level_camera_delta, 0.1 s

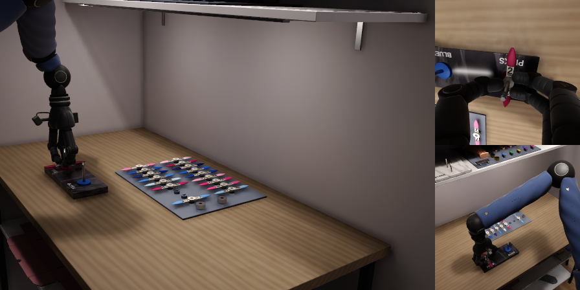R -445 498 1399, 8 99 -13, -60 16 79, 11, tips 0 -18 159, 15 16 160, -15 14 159. Base. Camera 534, 1 29 96, 100 -3 0

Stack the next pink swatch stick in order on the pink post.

R501485500500500500509t500495500i500505500m500505500 B500500500
